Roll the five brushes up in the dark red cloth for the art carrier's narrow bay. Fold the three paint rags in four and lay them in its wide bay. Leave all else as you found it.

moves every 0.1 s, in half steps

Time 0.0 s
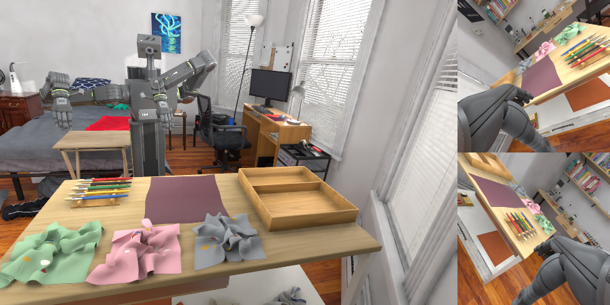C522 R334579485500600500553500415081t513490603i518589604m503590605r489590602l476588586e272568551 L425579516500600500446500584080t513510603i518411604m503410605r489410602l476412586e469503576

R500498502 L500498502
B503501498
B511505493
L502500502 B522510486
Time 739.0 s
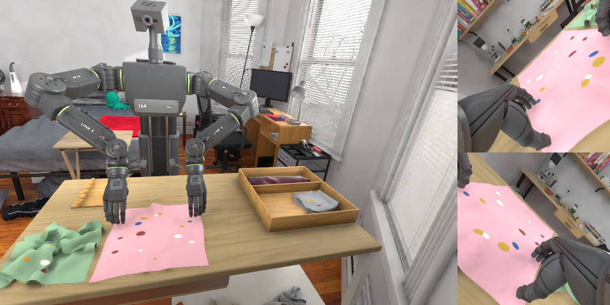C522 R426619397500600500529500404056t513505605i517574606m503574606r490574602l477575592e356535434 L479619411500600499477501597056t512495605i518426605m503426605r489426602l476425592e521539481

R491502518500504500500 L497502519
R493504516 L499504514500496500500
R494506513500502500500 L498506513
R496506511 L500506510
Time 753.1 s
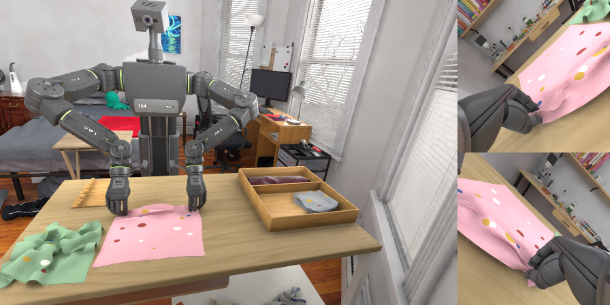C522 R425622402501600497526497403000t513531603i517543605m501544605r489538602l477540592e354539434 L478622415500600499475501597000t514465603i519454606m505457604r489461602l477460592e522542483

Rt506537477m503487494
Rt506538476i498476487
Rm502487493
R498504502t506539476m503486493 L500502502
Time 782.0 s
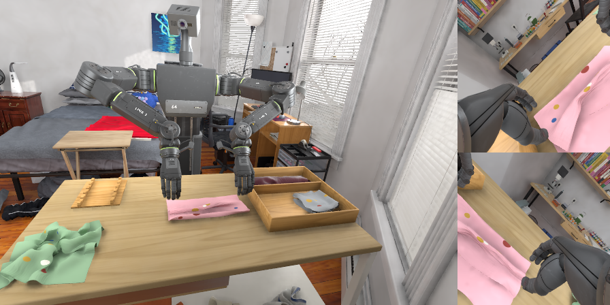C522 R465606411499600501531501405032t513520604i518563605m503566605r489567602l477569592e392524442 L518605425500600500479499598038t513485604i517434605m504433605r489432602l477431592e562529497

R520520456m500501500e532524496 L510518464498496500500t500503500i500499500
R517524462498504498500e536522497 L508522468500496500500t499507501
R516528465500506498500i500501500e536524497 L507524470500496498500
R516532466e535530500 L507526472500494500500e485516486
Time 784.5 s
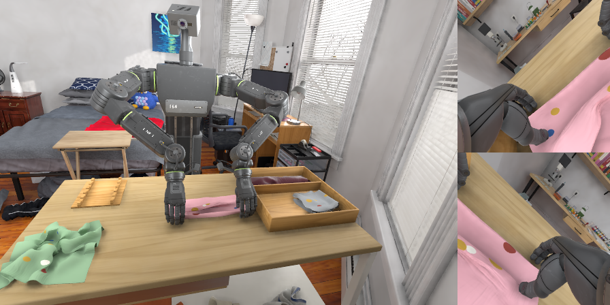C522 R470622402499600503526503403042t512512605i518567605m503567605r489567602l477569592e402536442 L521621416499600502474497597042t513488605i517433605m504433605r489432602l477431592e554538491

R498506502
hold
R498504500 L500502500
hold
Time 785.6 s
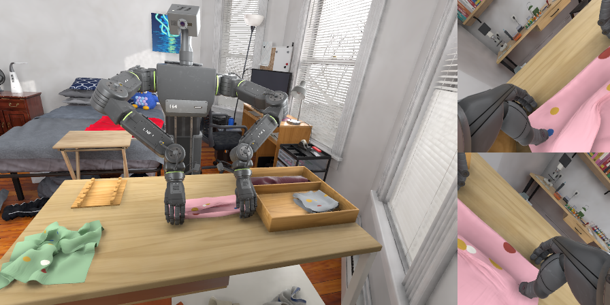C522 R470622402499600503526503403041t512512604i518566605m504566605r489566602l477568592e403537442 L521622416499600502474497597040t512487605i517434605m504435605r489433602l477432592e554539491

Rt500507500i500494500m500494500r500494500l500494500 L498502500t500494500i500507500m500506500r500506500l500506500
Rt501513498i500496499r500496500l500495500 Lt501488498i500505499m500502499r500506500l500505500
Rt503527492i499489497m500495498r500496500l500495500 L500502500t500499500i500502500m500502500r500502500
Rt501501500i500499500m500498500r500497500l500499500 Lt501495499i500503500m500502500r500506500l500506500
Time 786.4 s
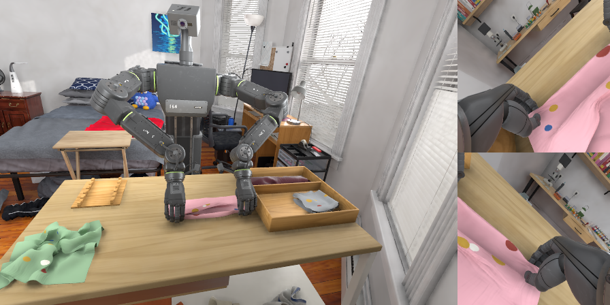C522 R470622402499600503526503403005t514534601i517550604m504553604r489553602l477555592e402537442 L521622416499600503474497597000t514462599i518450603m504451603r489448602l477447592e554539491

Rt502516493i500491497m500494498r500497500l500496500 Lt501494498i499507498m500502500r500504500
R498500502t501506498i499495498m500498500r500497500 Lt500499500i500505499m500500501l500503500
Rt500501501i499497500m500499501r500497500l500497500 L498500502t500502502i500504500m500500501r500503500l500502500
R498502500t500497502i499498500m500500501r500497500l500498500 L500502502t500504502i500503500m500500501l500502500
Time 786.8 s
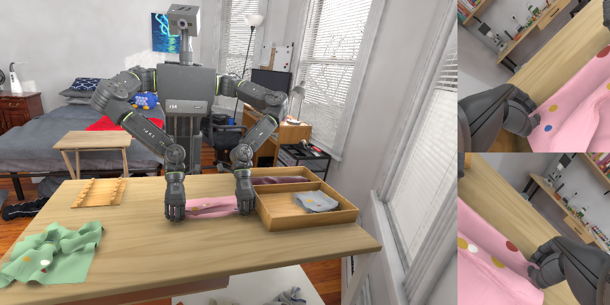C522 R470622402499600503526503403000t513539600i517550604m503550604r489549602l477551592e403537442 L521622416499600502474497597000t514463601i517450604m504450604r489452602l477450592e554539491

Rt500496502i500499500l500498500 Lt500505502i501502500r500502500
R498504500t500496502i500499500r500498500l500497500 Lr500502500l500502500
Rt500496502i500501501m500500501 Lt499504502i500500501
Rt500495502 Lt499504502i500499501
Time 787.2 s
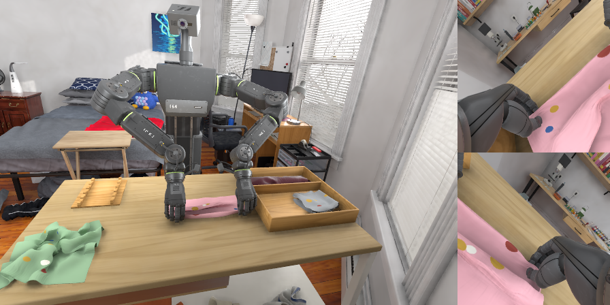C522 R470622402499600502526503403001t513536602i517548604m503550604r489547602l477548592e403537442 L521622416499600502474498597002t514467602i518452604m504450604r489454602l476452592e554539491

Rr500499500 Lt499504502
Rr500499500 L498504502m500500501r500501500l500501500
Rt500496501
Lr500501500
Rt500495502i500502501 L498502502m500501500r500501500l501501500
hold
hold
Rr500499500l500499500
R498504502t500496501 Lr500501500
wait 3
R496502503t501505498i500497499m500497499 Lt501494498i500505499m500503499
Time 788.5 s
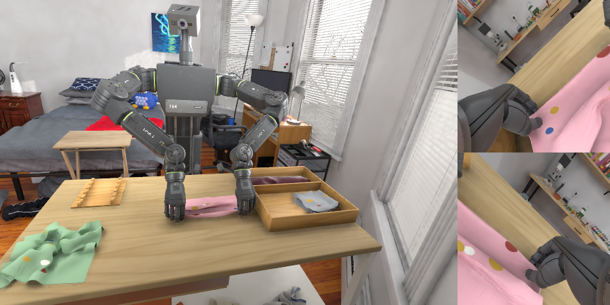C522 R470622402499600503526503403003t513534603i517548605m503550605r489545602l477547592e403537442 L521622416499600502474497597003t513467603i518451605m504451605r489457602l477454592e554539491

Rt502518492i500490496m500494498 Lt502481491i499512495m500506497
R498500502t505530482i499483492m500490496 Lt505469482i499518491m500510495l500501500
R498500502t505531480i499482491m501491496 Lt505467479i499519490m500509495
Ri497481491m501491496r500499500l500499500 L500500502
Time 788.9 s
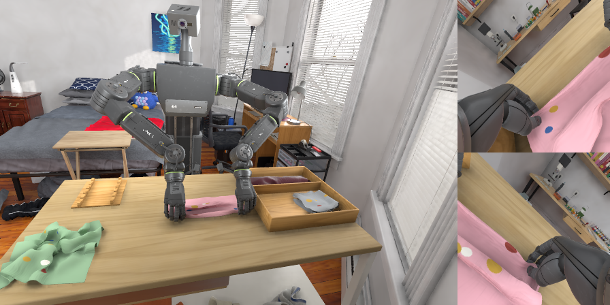C522 R470622402499600503526503403000t514540601i521547604m503547604r489545602l477546592e402537442 L521622416499600502474497597000t513465602i517453605m503454604r489457602l477455592e554539491

Rm501490495r500498500l500498500 Li499521490m501509496r500501500l500501500
Rt505528481 Lt506468479
R498500500i498480490 Li499522489m502510496r500502500l500501500
Rm500489495r500499500l500499500 Lt505467478i498523489l500501500
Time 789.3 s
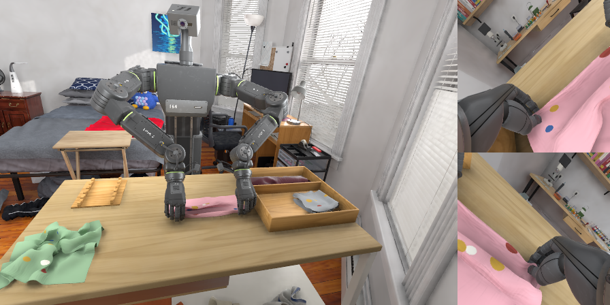C522 R470622402499600503526503403000t513541601i518547605m503547604r489543602l477545592e402537442 L521622416499600502474497597000t513464603i518452605m503455604r489458602l477456592e554539491

Rt506528480i498479490 Ll500501500
Rm501489495 Lm501510495l500501500
Rr500499500 Lt505466478r500501500l500501500
Rt506529480m503489495l500499500 Li498523488l500501500
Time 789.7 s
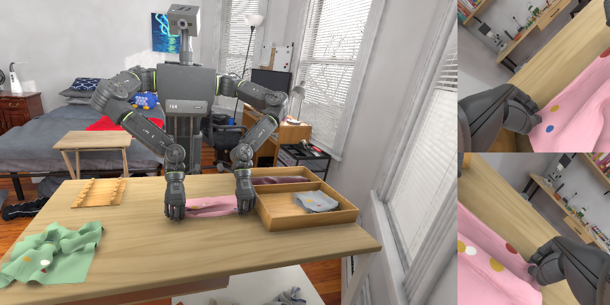C522 R470622402499600503526503403000t512540601i518547605m502546604r489542603l477544592e402537442 L521622416499600502474498597000t514464603i518453605m505455604r489459602l477457592e554539491

Lt505466477
Ri498479489
R498500502 L498500502
R498496502 L498496502
R498492502 L498492502
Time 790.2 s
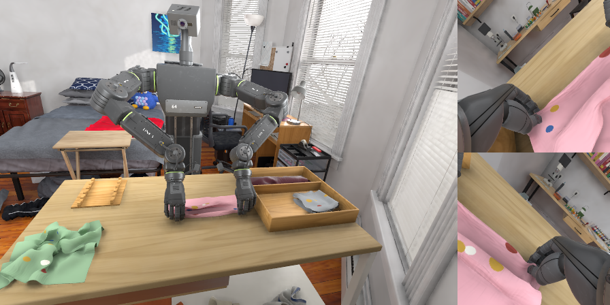C522 R470622402499600503526503403000t513540601i519547605m504547605r489542603l477543592e402537442 L521622416499600502474497597000t514464603i518452605m505455605r489459602l477458592e554539491

R499484504 L499484504
R499478506 L499478506
R498474509498500498500 L498474509498500498500
R496472511 L498470509
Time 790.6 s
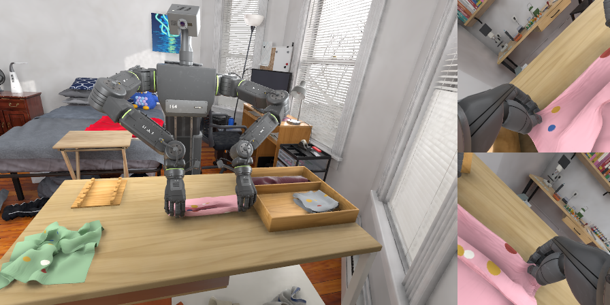C522 R470619403499600502526502403000t513540601i519547605m504547605r489542603l477543592e401535442 L521619417499600502474498597000t514464603i518452605m505455605r489460602l477458592e555537491

R494466511 L496464511
R493460516498500498500 L495458515
R493454520 L493454520498500500500
R494456521 L492456522
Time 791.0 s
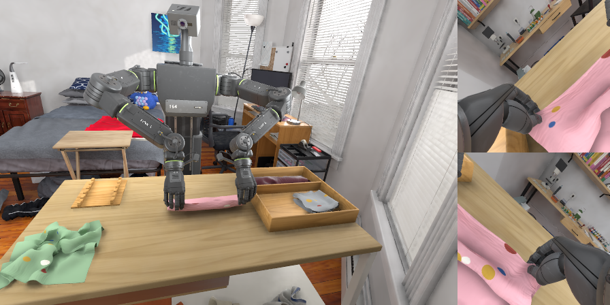C522 R469612405500600501526501403000t513540601i519547605m504547605r489542603l477543592e398532442 L520612419500600501474499597000t514464603i518452606m505455605r489460602l477458592e558534493

R493462518498500500500 L493462520498500498500
R494474513 L494474513
hold
hold
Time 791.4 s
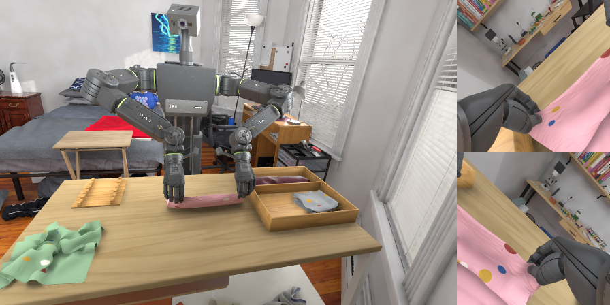C522 R469608407500600500526500403000t513540601i519547605m504547605r489542603l477543592e396529442 L519608421500600500474500597000t514464603i518452606m505455605r489460602l477458592e559532495

L498498502
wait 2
R497492507e504492499 L499492506e497502496
R496486511e500486500 L498484511e502490502
R493474518 L495472517e507480507
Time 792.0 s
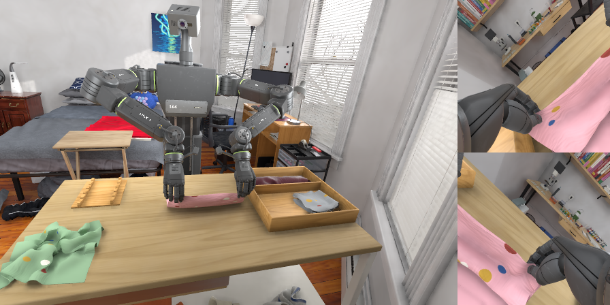C522 R468608408500600500526500403000t513540601i519547605m504547605r489542603l477543592e396528442 L519607421500600500474500597000t514464603i518452606m505455605r489460602l477458592e560532495

R492462524 L493462526
R489454530 L490454532
R488450535 L488450535
R487452537 L489452537
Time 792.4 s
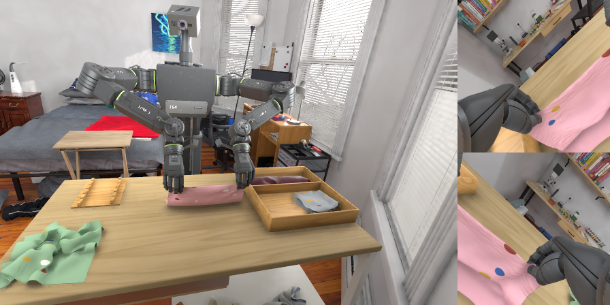C522 R467601412500600500526500403000t513540601i519547605m504547605r489542603l477543592e393523442 L518601425500600500474500597000t514464603i518452606m505455605r489460602l477458592e562527498

R489454537 L489454537
R489460537 L489460537
R489464539e485472505 L489464537
R487466541 L489468541
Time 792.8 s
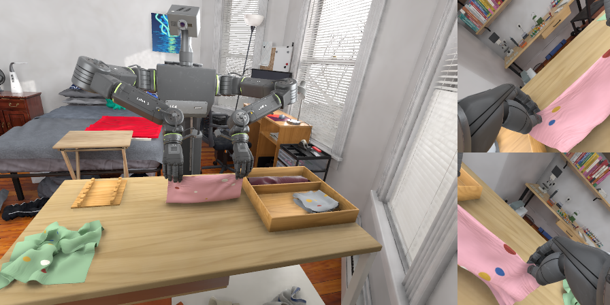C522 R465594418500600500526500403000t513540601i519547605m504547605r489542603l477543592e389519443 L516594431500600500474500597000t514464603i518452606m505455605r489460602l477458592e564524501

R486468543 L488468543
R486470545 L486468545e509482517
R488470545 L486470545e509482517
R487474541 L487474541e506484513
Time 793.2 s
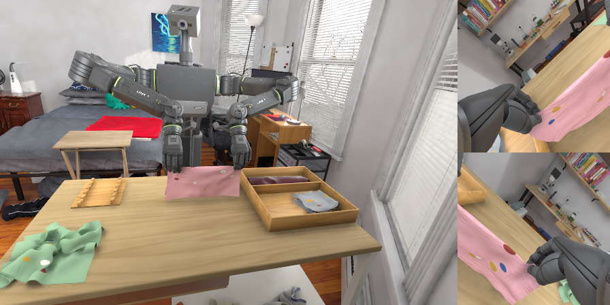C522 R463589425500600500526500403000t513540601i519547605m504547605r489542603l477543592e387515444 L514589438500600500474500597000t514464603i518452606m505455605r489460602l477458592e566522505

R489478537 L489478537e509488515
R491484528 L493482528
R494488521 L494488521
hold
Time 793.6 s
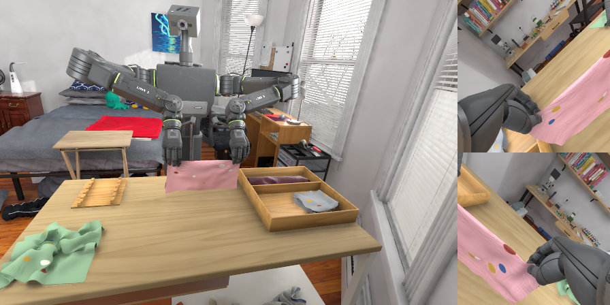C522 R462586430500600500526500403000t513540601i519547605m504547605r489542603l477543592e385514444 L513586443500600500474500597000t514464603i518452606m505455605r489460602l477458592e568520507

hold
hold
hold
hold
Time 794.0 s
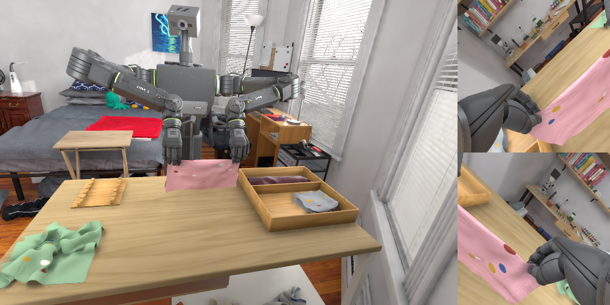C522 R462586430500600500526500403000t513540601i519547605m504547605r489542603l477543592e385513444 L513586444500600500474500597000t514464603i518452606m505455605r489460602l477458592e568520507

hold
hold
hold
hold
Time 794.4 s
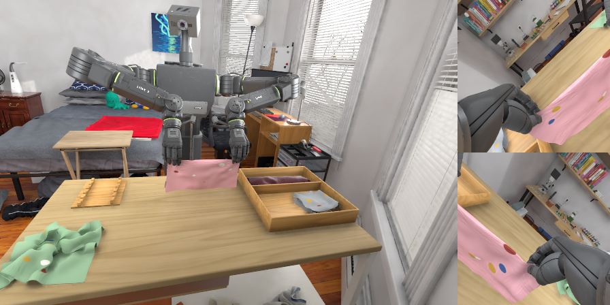C522 R462586430500600500526501403000t513540601i519547605m504547605r489542603l477543592e385513444 L513586444500600500474500597000t514464603i518452606m505455605r489460602l477458592e568520507

hold
hold
hold
R497502505 L499502504
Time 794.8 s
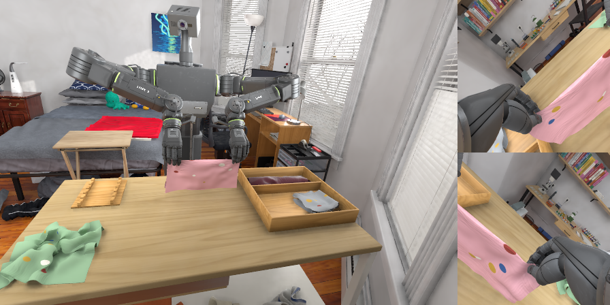C522 R462586430500600500526501403000t513540601i519547605m504547605r489542603l477543592e385513444 L513586444500600500474500597000t514464603i518452606m505455605r489460602l477458592e568520507

R498508509 L498506509
R494514513 L496514513
R495520517 L493520518
R494524521 L494524521
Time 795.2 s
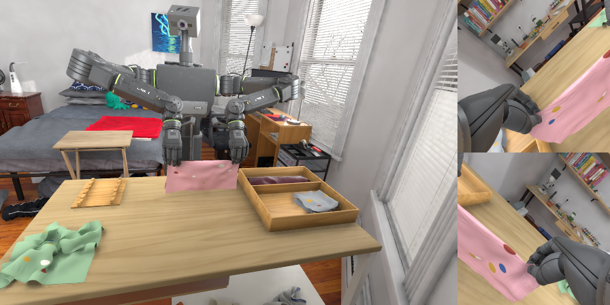C522 R461588432500600500526500403000t513540601i519547605m504547605r489542603l477543592e385515444 L512587445501600500474500597000t514464603i518452606m505455605r489460602l477458592e568521507

R494526523 L494526523
R494524523e507510497 L494524523
R492520524 L494520523
R492518522 L492518524
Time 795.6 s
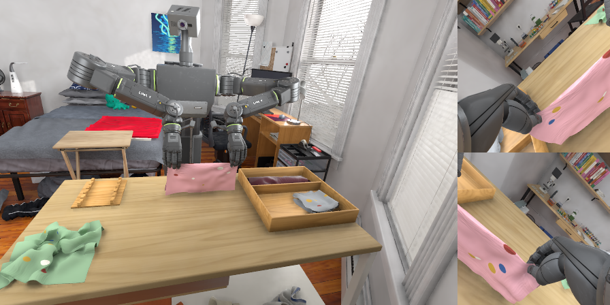C522 R460592435500600500526500403000t513540601i519547605m504547605r489542603l477543592e386517444 L511592449500600500474500597000t514464603i518452606m505455605r489460602l477458592e568524507

R492516524e510498498 L492516524
R492516524e516494499 L492516524
R493516526e518490499 L493518526
R491522530e514502497 L491522530
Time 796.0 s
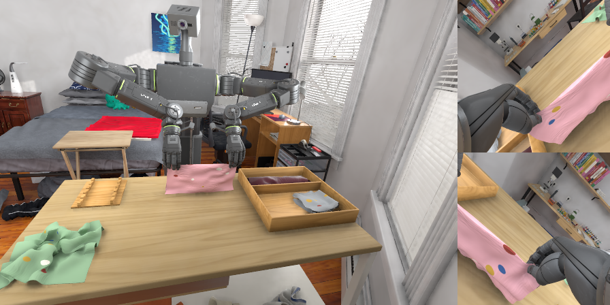C522 R459595439500600500526500403000t513540601i519547605m504547605r489542603l477543592e388516443 L511594452501600500474500597000t514464603i518452606m505455605r489460602l477458592e569525508

R492524532e509514496 L490524534
R490524532e507520497 L492524532
R491520528e507516497 L493520528
R493514520
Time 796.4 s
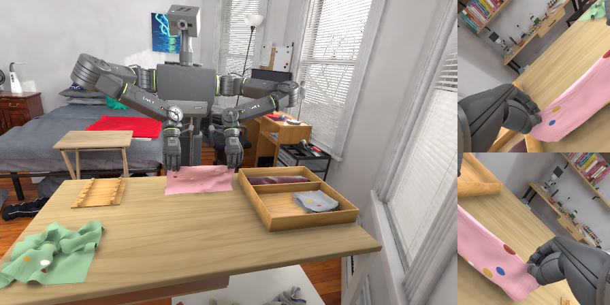C522 R458599444500600500526500403000t513540601i519547605m504547605r489542603l477543592e390518443 L509598457501600500474500597000t514464603i518452606m505455605r489460602l477458592e569528508

L496506511
hold
hold
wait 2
R500494500 L498496500
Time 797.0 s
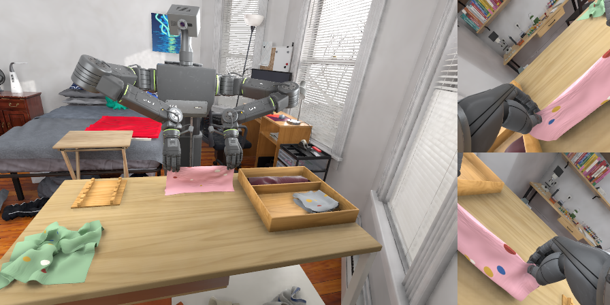C522 R458600445500600501526501403000t513540601i519547605m504547605r489542603l477543592e390519443 L509599458500600500474500597000t514464603i518452606m505455605r489460602l477458592e569529508

R500490500 L500492500
R500484498 L500484498
R499480496 L501478496
R499474494e501474506 L501472494
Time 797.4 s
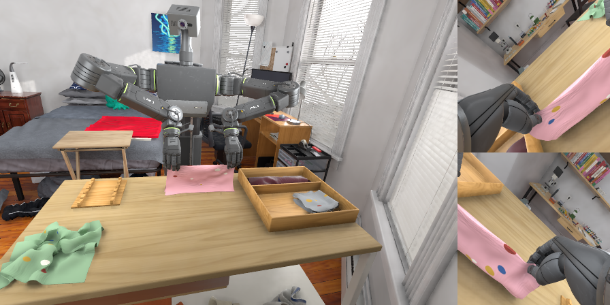C522 R458598444500600500526501403000t513540601i519547605m504547605r489542603l477543592e389518443 L509598458500600500474500597000t514464603i518452606m505455605r489460602l477458592e569528508

R501470494e501464506 L501470494
R501468494e503458507 L501470492
R502470491e503462507 L502470491
R502472489e501468508 L502474489
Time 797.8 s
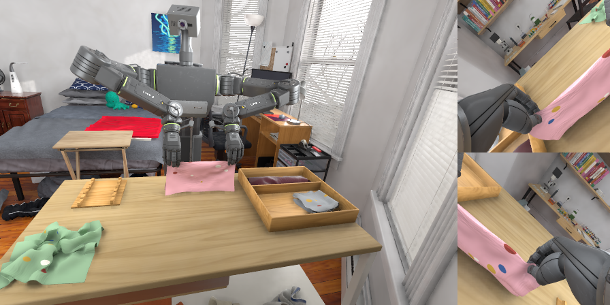C522 R458593443500600500526500403000t513540601i519547605m504547605r489542603l477543592e390512444 L509593456500600500474500597000t514464603i518452606m505455605r489460602l477458592e569525509

R502474487e497476507 L504474487
R503474483e495478507 L503474483
R503474481 L503474481
R504476479 L505476481e498482498
